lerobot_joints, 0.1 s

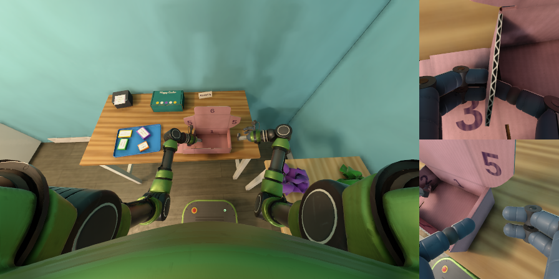R joints 20 2 102 68 -109 42, 541 -188 139, 58 49 -65, 55 -82 -12, 32, tips 0 -25 130, 12 24 130, -12 24 131. L joints -3 3 89 46 -76 63, 571 106 7, 49 -11 -87, -23 -97 -1, 0, tips 0 7 125, 12 -8 128, -12 -9 127. Torso joints 640. Base. Head 0 61. Camera 96 0 848, 49 0 -87, 0 -100 0
{"right_j1.pos": 20.0, "right_j2.pos": 2.2, "right_j3.pos": 101.9, "right_j4.pos": 68.3, "right_j5.pos": -108.6, "right_j6.pos": 41.6, "right_grip.pos": 25, "right_thumb_x.pos": 0.0, "right_thumb_y.pos": -25.0, "right_thumb_z.pos": 129.6, "right_index_x.pos": 11.5, "right_index_y.pos": 23.6, "right_index_z.pos": 130.3, "right_middle_x.pos": -11.5, "right_middle_y.pos": 24.0, "right_middle_z.pos": 131.0, "left_j1.pos": -3.1, "left_j2.pos": 2.7, "left_j3.pos": 88.8, "left_j4.pos": 45.9, "left_j5.pos": -75.6, "left_j6.pos": 63.3, "left_grip.pos": 0, "left_thumb_x.pos": 0.0, "left_thumb_y.pos": 7.1, "left_thumb_z.pos": 125.3, "left_index_x.pos": 11.5, "left_index_y.pos": -8.0, "left_index_z.pos": 128.2, "left_middle_x.pos": -11.5, "left_middle_y.pos": -8.6, "left_middle_z.pos": 126.8, "t1.pos": 639.6, "forward.pos": 0.0, "left.pos": 0.0, "turn_left.pos": 0.0, "pan.pos": 0.0, "tilt.pos": 60.8}

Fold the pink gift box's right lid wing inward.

{"right_j1.pos": 20.8, "right_j2.pos": 6.6, "right_j3.pos": 95.6, "right_j4.pos": 66.8, "right_j5.pos": -109.2, "right_j6.pos": 27.7, "right_grip.pos": 25, "right_thumb_x.pos": 0.0, "right_thumb_y.pos": -24.4, "right_thumb_z.pos": 129.5, "right_index_x.pos": 11.5, "right_index_y.pos": 23.7, "right_index_z.pos": 130.2, "right_middle_x.pos": -11.5, "right_middle_y.pos": 23.6, "right_middle_z.pos": 130.9, "left_j1.pos": -3.1, "left_j2.pos": 3.0, "left_j3.pos": 87.3, "left_j4.pos": 46.5, "left_j5.pos": -74.8, "left_j6.pos": 62.5, "left_grip.pos": 0, "left_thumb_x.pos": 0.0, "left_thumb_y.pos": 2.5, "left_thumb_z.pos": 122.8, "left_index_x.pos": 11.5, "left_index_y.pos": -3.4, "left_index_z.pos": 126.5, "left_middle_x.pos": -11.5, "left_middle_y.pos": -4.9, "left_middle_z.pos": 126.9, "t1.pos": 639.0, "forward.pos": 0.0, "left.pos": 0.0, "turn_left.pos": 0.0, "pan.pos": -0.1, "tilt.pos": 60.8}
